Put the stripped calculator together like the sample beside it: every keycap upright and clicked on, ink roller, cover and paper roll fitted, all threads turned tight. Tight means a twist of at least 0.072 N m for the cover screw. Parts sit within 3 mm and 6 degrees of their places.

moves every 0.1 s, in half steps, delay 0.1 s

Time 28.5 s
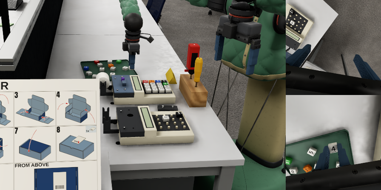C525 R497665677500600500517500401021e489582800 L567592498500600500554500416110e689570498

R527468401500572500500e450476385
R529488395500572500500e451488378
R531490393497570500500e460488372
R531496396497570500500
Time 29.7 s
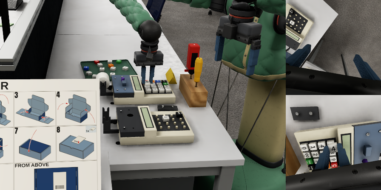C525 R514657610500600501401500484021e473574726 L567592497500600500554500416110e689569499

R529498395499572501500
R528496396499570501500
R529496395499572501500e528510385
R529496395499572501500e535504383
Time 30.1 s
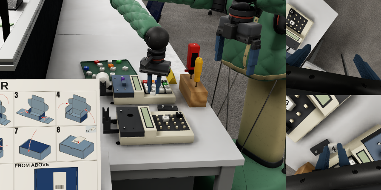C525 R520657588500600501406500535021e476575703 L567592497500600500554500416110e689569499

R529498395497570500500e538510389
R528498396497570500500e541512395
R527498398499570501500
R528502399500568500500
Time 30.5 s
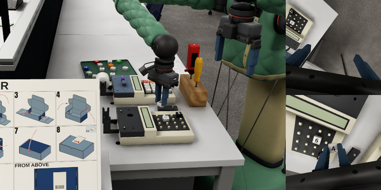C525 R526657564500600501437500578021e484574680 L567592497500600500554500416110e689569499

R527508403500566500500
R519516432499550501500
R512518459496534501500
R505510483497518500500
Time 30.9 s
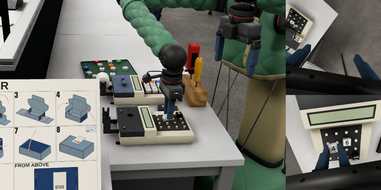C525 R531660544500600501478499598021e493577662 L567592497500600500554500416110e689569499

hold
R500498503
hold
hold
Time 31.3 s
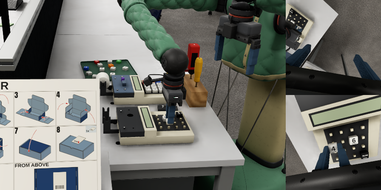C525 R531661542500600500486500599021e494578660 L567592498500600500554500416110e689569499

hold
R500506503
R500514503
R500516503
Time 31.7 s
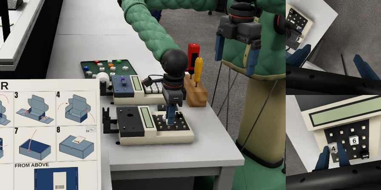C525 R531662541500600500486500599021e494578660 L567592497500600500554500416110e689569499

R500514503499502501500
R500518503
R500518503500500500500
R500514503
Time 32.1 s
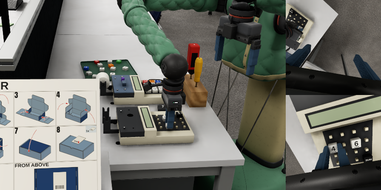C525 R531666542500600500487500599021e494581659 L567592498500600500554500416110e689569499

hold
hold
R500506503
R500500503500500500510
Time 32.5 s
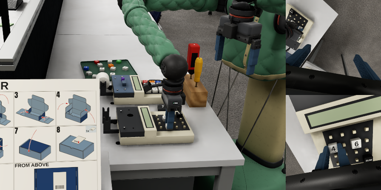C525 R531666542500600500487500599021e494581659 L567592498500600500554500416110e689569499

R500498503500500500509
hold
hold
R501490504
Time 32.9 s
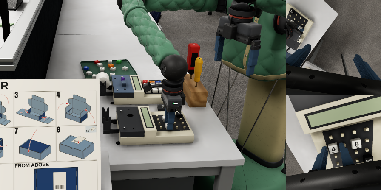C525 R531667541500600501487499599030e494581659 L566592497500600500554500416110e689569499

R499468507
R493448516
R480442544500498500500
R466450573500496500500
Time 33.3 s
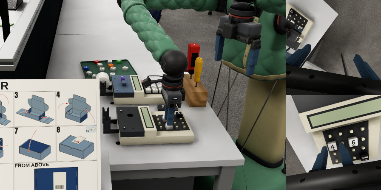C525 R530661543500600500487500599030e493578661 L567592497500600500554500416110e689569499

R453466588500496500500
R451482597500496500500e460490581
R449494598500496500500e462496585
R451494597500496500500e466498584
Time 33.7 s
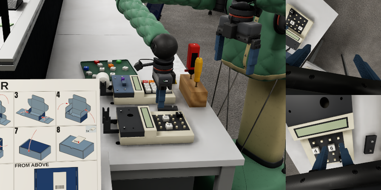C525 R522654560499600500484500599030e485572678 L567592498500600500554500416110e689569499

R451496600501496499500
R452498598501496499500
R451498597501496499500
R452498596500496500500
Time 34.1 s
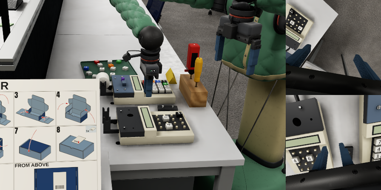C525 R511654581500600500481500598030e477571700 L567592498500600500554500416110e689569499

R451498597501496501500
R451498600501496501500e487502591
R451496600500496500500e492502592
R451496597500496500500e494506592
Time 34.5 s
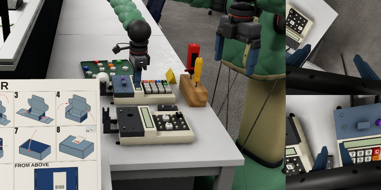C525 R501654601499600500478500598030e474571722 L567592498500600500554500416110e689569499

R451498597501496499500e499508588
R452498596501496499500
R452498596500496500500
R451498597500496500500
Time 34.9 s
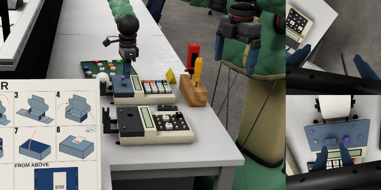C525 R490654622500600500475500597030e473571744 L567592498500600500554500416110e689569499

R451498597500496500500e513508590
R451498597500496500500e517506586
R451498597501496501500e520508583
R452502596501496501500e521516579
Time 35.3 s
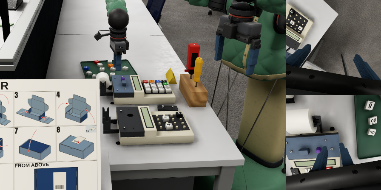C525 R480654642500600499472501596030e477572767 L567592498500600500554500416110e689569499

R453508594500496500500e524518582
R453520594500496500500e525522577
R459542583501496499500e519530555
R467558566501496499500e513530538
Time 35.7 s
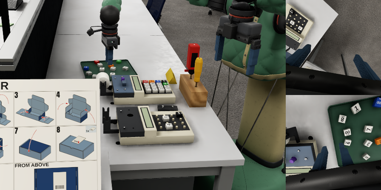C525 R469656663500600500469500595030e483575786 L567592498500600500554500416110e689569499

R479558541e504526515
R492544517500498503500e497518497
R499522504
R503506503500500500500
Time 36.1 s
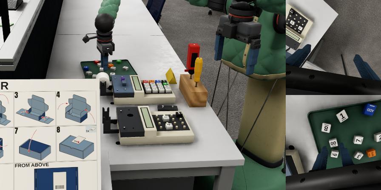C525 R464668672500600500467500594030e485580793 L566592498500600500554500416110e689569499

hold
hold
hold
hold
R501498499
